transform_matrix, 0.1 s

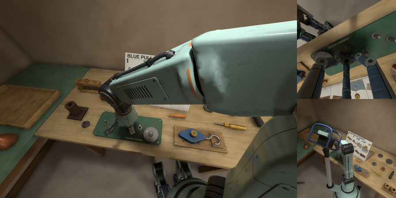R 289 243 92, 2 -2 -100, 97 25 1, 18, tips 0 -15 146, 15 9 147, -17 10 147. Base. Camera 66 196 557, 62 -12 -78, -19 -98 0
matrix: -0.252 0.968 0.018 0.289 0.968 0.252 -0.015 0.243 -0.019 0.013 -1.000 0.092; gripper: 0.018; thumb: 0.000 -0.015 0.146; index: 0.015 0.009 0.147; middle: -0.017 0.010 0.147
base: 0.000 0.000 0.000

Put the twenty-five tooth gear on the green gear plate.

matrix: -0.235 0.972 0.017 0.284 0.972 0.235 -0.016 0.247 -0.019 0.013 -1.000 0.087; gripper: 0.004; thumb: 0.000 0.000 0.138; index: -0.010 -0.001 0.132; middle: 0.012 -0.005 0.128
